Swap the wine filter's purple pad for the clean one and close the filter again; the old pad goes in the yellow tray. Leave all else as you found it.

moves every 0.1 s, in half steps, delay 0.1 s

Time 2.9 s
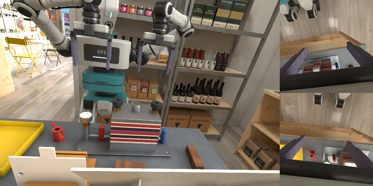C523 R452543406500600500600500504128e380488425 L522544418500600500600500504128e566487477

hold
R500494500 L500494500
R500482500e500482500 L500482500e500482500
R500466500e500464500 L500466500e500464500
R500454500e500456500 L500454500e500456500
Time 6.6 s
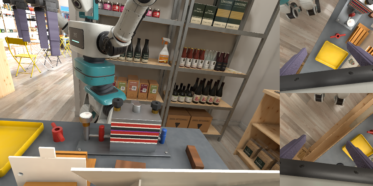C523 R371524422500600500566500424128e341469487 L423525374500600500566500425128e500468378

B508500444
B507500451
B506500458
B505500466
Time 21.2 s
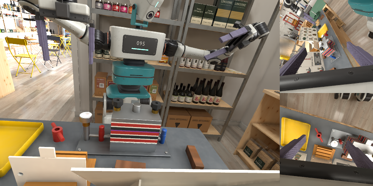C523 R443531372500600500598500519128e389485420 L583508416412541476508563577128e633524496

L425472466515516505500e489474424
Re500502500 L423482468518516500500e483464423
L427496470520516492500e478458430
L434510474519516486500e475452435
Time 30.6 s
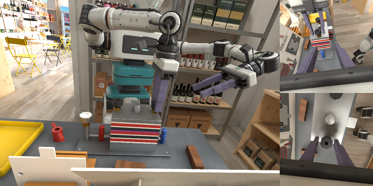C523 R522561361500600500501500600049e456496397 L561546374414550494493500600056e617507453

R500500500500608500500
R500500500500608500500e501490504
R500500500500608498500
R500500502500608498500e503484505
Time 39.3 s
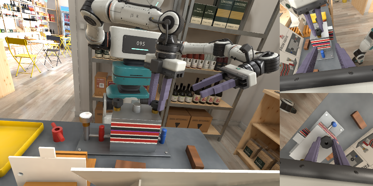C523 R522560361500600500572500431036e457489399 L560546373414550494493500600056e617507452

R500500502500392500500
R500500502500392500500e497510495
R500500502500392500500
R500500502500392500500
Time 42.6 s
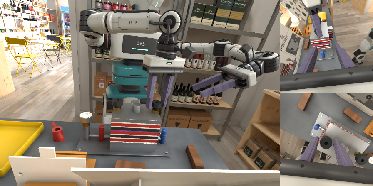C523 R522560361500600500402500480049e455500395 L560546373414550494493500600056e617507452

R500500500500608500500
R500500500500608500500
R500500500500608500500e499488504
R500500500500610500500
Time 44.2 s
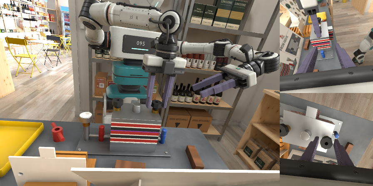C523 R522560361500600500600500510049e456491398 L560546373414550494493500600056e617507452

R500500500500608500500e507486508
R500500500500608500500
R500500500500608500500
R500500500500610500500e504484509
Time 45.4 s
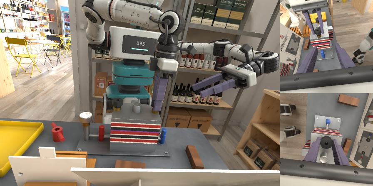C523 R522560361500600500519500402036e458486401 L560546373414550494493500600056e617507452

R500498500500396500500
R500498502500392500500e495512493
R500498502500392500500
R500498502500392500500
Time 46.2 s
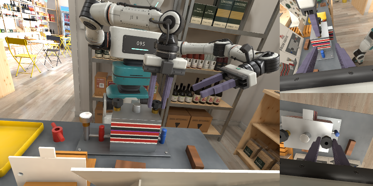C523 R522560361500600500599500517036e456491398 L561546373414550494493500600056e617507452

R498498502500392500500
R498498502500392500500e495508497
R498498502500392500500
R498498502500392500500
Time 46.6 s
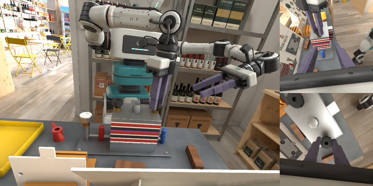C523 R522560361500600500553500585036e456494397 L561546373414550494493500600056e617507453

R498498502500392500500e496506497
R498498502500392500500
R498498502500392500500
R498498500500392500500e498508498
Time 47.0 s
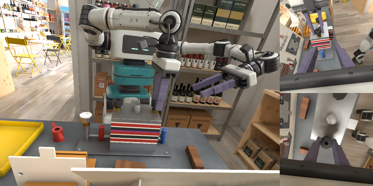C523 R522560361500600500473500596036e456496396 L561546373414550494493500600056e617507453

R498498500500392500500
R498498500500392500500e496506499
R498498500500392500500
R498498500500392500500
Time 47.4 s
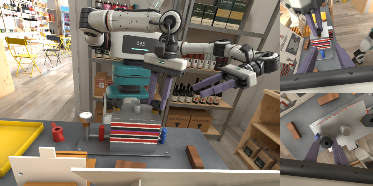C523 R522560361500600500406500535036e455499396 L560546373414550494493500600056e617507453

R498498500500392500500e496504499
R498498500500392500500
R498498500500392500500
R498498500500398500512e498502500
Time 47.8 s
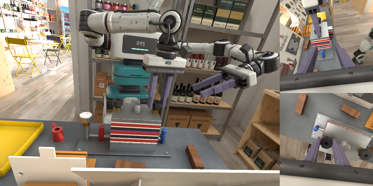C523 R522560361500600500411500454036e455501395 L561546373414550494493500600056e617507452

R500498500500436500500
R500500500500478500500
R500500500
hold
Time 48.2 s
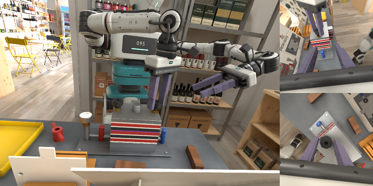C523 R521560361500600500428500431048e455500395 L560546373414550494493500600056e617507452

hold
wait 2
R500500500500546500500
R500500500500592500500
R500500500500608500500e502490502
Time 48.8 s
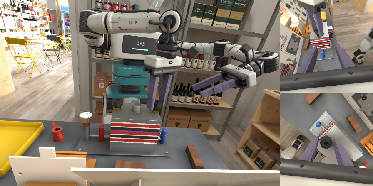C523 R521560361500600500413500451048e455500395 L560546373414550494493500600056e617507452

R500500500500608500500
R502500500500608500500
R500502500500608500500e502490502
R500500500500608500500
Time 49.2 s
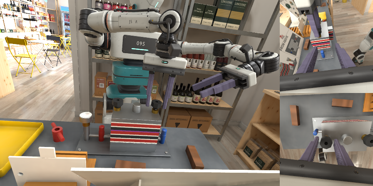C523 R522560361500600500405500532048e455498396 L560546373414550494493500600056e617507452

R500498502500608500500
R500500502500608500500e499488504
R500500500500610500500
R500500500500610500500
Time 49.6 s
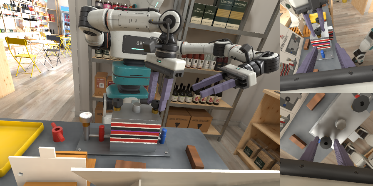C523 R521560361500600500450500587048e455496396 L560546373414550494493500600056e617507452

R500500500500608500500e502492502
R500500500500608500500
R500500500500608500500e503488505
R500500500500608498500
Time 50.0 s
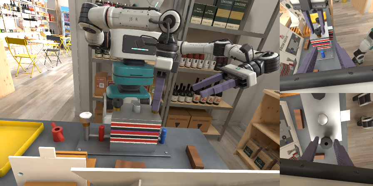C523 R521560361500600500532501595048e455495397 L560546373414550494493500600056e617507452

R500498500500608498500e503486505
R500500500502608500500
R502500500500608500500
R500500500500608500500e501490504
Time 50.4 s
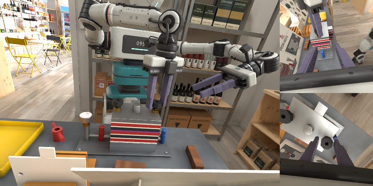C523 R521560361500600500592500540048e456492398 L560546373414550494493500600056e617507452

R498500500500608500500
R500500500500608500500e505486507
R500500500500608498500
R500500500500608498500e502482509
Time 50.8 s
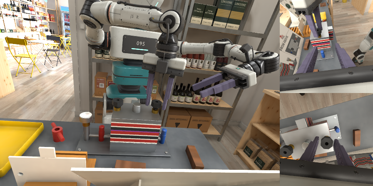C523 R521560361499600500591500459048e457490399 L560546373414550494493500600056e617507452

R500500500500608500500
R502498500500608500500
R500500500500602500460
R498500500500562500460e503490505
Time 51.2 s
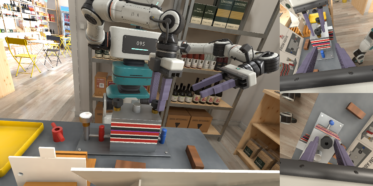C523 R522560361500600500530500405048e458487401 L560546374414550494493500600056e617507452

R500500500500518500460
hold
R500502500500492500500
R500500500500454500463
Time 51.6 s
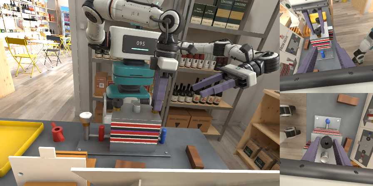C523 R522560361500600500504500400037e458486401 L560546373414550494493500600056e617507452

R500500500500412500500e495510495
R500500500500394500500
R500500502500392500500
R500500502500392500500e493512492
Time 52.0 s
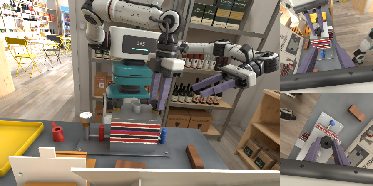C523 R522560361500600500565500424037e457489399 L560546373414550494493500600056e617507452

R500500502500390500500
R500500502500390500500e497512493
R500500502500392500500
R500500502500392500500e497510495
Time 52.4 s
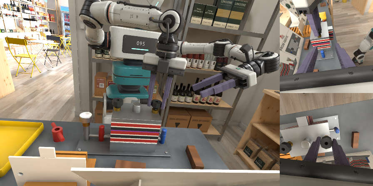C523 R522560361500600500600500497037e456491398 L560546373414550494493500600056e617507452

R498500502500392500500
R498500502500392500500
R498500502500392500500e499508496
R498500502500392500500
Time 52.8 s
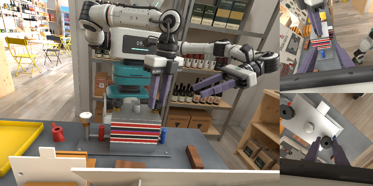C523 R522560361500600500569500572037e456494397 L561546373414550494493500600056e617507453

R498500502500392500500
R498500502500390500500e496508497
R498500502500390500500
R498500500500392500500
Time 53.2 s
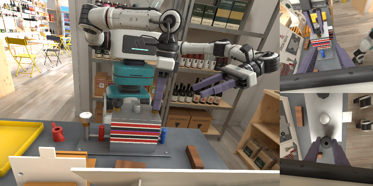C523 R522559361500600500492500600037e456496396 L561546373414550494493500600056e617507452

R498500500500392500500e498506498
R498500500500392500500
R498500500500392500500
R498500500500392500500e496506499
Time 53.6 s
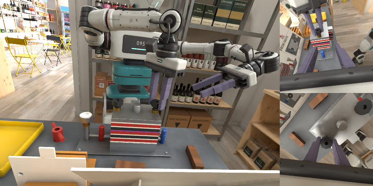C523 R522559361500600500421500561037e456498396 L561546373414550494493500600056e617507452

R498500500500392500500
R498500500500392500500
R498500500500392500500e496504499
R500500500500390500500
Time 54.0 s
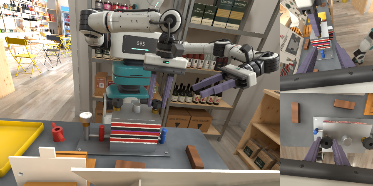C523 R522559361500600500400500493037e455500395 L560546373414550494493500600056e617507452

R500500500500398500500
R500494500500438500500
R500490500
R500492500
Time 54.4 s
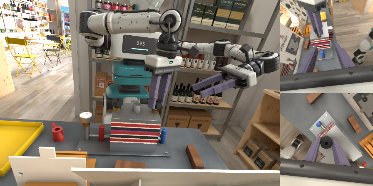C523 R522559361500600500427500431037e455501395 L560546373414550494493500600056e617507452

R500496500500500500500
hold
hold
R500482500
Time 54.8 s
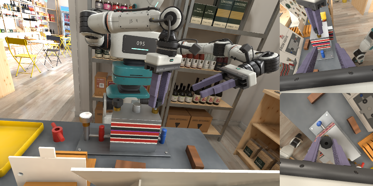C523 R521558361500600500428500430037e456500395 L560546373414550494493500600056e617507452

R496466501500502500500e501478506
R481462502500510500500e483476505
R463470502500520500500e464482499
R450484504500530498500e444488494
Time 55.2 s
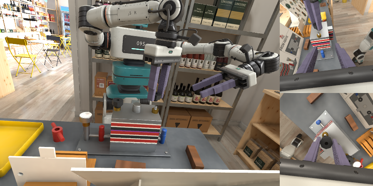C523 R517551361500600500423500436037e452496396 L561546374414550494493500600056e617507452

R442496504502534500500e435494497
R438500505502534500500
R440502506502536500500
R440502506500536500500
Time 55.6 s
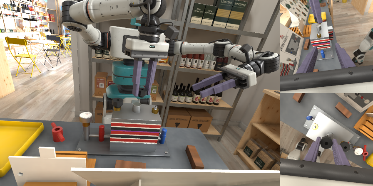C523 R504550362501600500409500460037e437495395 L560546373414550494493500600056e617507452

R440500506500534502500
R440500504502534502500
R440502504502536500500e445496511
R440502506502536500500e442494514
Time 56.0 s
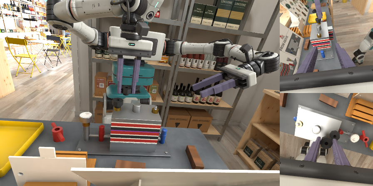C523 R492550363500600500402500482037e427495396 L560546373414550494493500600056e617507452

R440500506502534500500
R440500504500534500500
R438502503500536500500
R438502505502536500500
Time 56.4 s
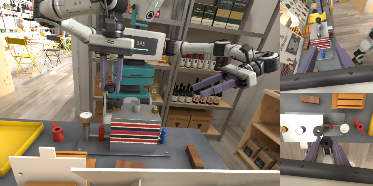C523 R477551364501600500401501514037e411496400 L560546373414550494493500600056e617507452

R440500506502534502500
R440502504500534502500
R440504504500536500500e454502525
R440508506502536500500e455502527
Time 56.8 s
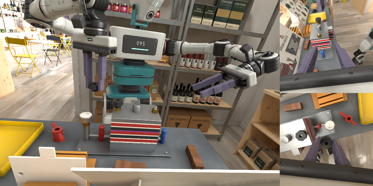C523 R463551366500600500408500540037e400497405 L560546373414550494493500600056e617507452

R444514505502534500500
R448524503500534500500
R452534504500534502500
R460544504500536502500
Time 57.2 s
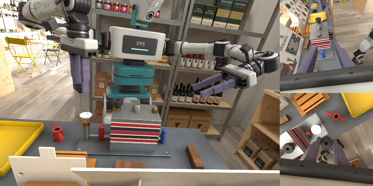C523 R451557367500600500422500563037e391500411 L560546373414550494493500600056e617507452

R471552502500536500500
R482556500500534500500
R492560500500534500500
R498560500500534500500e496512501
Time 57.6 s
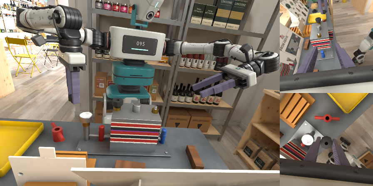C523 R447567367500600500440500580037e388504413 L560546373414550494493500600056e617507452

R498560500500536500500
R500558500500536500500
R500560500500534500500
R500562500500530500500
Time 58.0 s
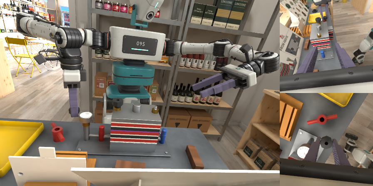C523 R447583367500600500467500594037e387509412 L560546373414550494493500600056e617507453

R500564500500524500500
R500562500498514500500
R500556500
R500544500e503508496
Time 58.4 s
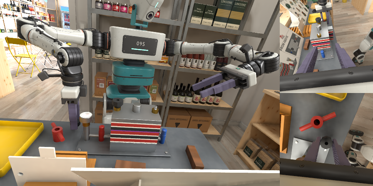C523 R447595367499600500479500598037e388513411 L560546373414550494493500600056e617507453

R500532500500500498511
R500514500
R500504500
hold
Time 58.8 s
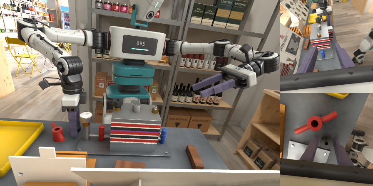C523 R447601367500600500479500598048e388515411 L560546373414550494493500600056e617507452

hold
hold
R500482500
R500462500
R500452500500508500500
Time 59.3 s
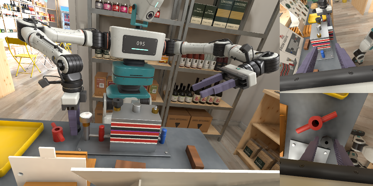C523 R447598367500600500479500598048e388514411 L560546373414550494493500600056e617507452

R500448502500518500500
R500448500500528502500
R500452500502534500500
R500454500502536500500
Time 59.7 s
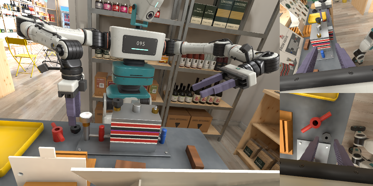C523 R447585367500600500498500600048e387510412 L560546373414550494493500600056e617507452

R498454500500536500500e502478502
R500452500500536500500
R500452502502536500500
R500454500500536500500
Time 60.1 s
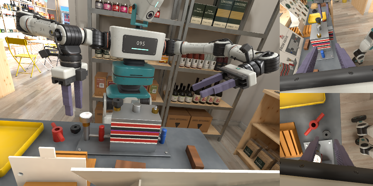C523 R447576367500600500523500597048e387507413 L560546374414550494493500600056e617507452

R502454498500536500500
R502452498500536500500
R504454499502536500500
R511454498502536500500
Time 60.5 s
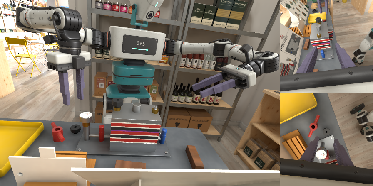C523 R447564367500600500553500585048e388503413 L560546374414550494493500600056e617507452

R515456497500536500500
R521460496500536500500e520474492
R527464496500536500500e525474489
R534470493500536500500e530476486
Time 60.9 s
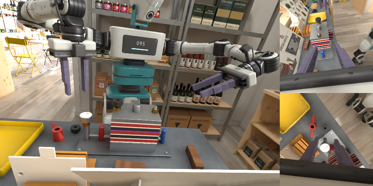C523 R451556366500600500572500570048e391499412 L560546374414550494493500600056e617507452

R539476492500536500500
R541482490500536500500
R545486491500534500500
R547492491500534500500
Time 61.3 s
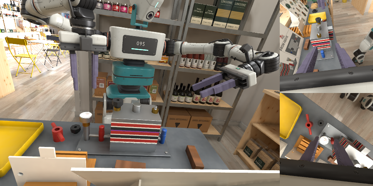C523 R460551364500600500588500547048e398494408 L560546373414550494493500600056e617507452

R547496489500536500500
R547498489500536500500
R547498491500536500500
R545496491498536498500
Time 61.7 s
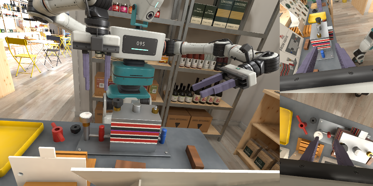C523 R472550362499600500599501517048e410491403 L560546373414550494493500600056e617507452

R545496491498536498500e539484490
R547498489500536500500
R547500489500536500500
R543510491500536500500
